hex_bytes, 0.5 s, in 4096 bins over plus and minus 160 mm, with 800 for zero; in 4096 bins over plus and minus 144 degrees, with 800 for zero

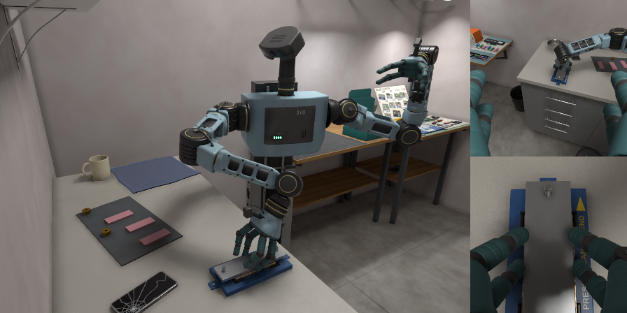R 29 525 651, -50 82 -28, -49 0 87, 35, tips 19 -26 132, 19 25 131, -19 31 132, -19 -31 132. L 530 110 1001, -68 29 -67, -71 -4 70, 112, tips 19 66 131, 19 -66 131, -19 -66 131, -19 66 131. Base. Camera 1440, 0 35 94, 100 1 0

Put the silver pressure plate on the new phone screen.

7FD7FE7FD8008008006DF8007518008008BC801800B2B8D98004C78DA7FE7FE7FD800800800000800800800800800800800800800800800800800800800
